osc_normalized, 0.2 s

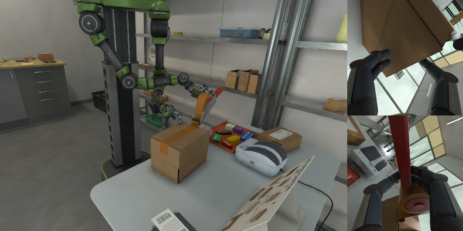R 561 310 320, 99 16 -4, 10 -39 91, 15, tips 0 -16 145, 12 16 146, -12 17 145. L 535 55 177, 88 -23 -41, 46 61 65, 60, tips 0 39 145, 12 -38 147, -12 -38 147. Base. Camera 1349 -533 666, -75 54 -39, 57 82 4

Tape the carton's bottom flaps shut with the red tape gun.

[0.004, -0.009, 0.003, 0.000, 0.000, 0.000, 0.99, 0.000, 0.000, 0.000, 0.000, 0.000, 0.000, 0.000, 0.007, 0.004, 0.000, 0.000, 0.000, 0.000, 0.000, 0.000, 0.27, 0.000, 0.000, 0.000, 0.000, 0.000, 0.000, 0.000, 0.000, 0.000, 0.000, 0.000, 0.000]
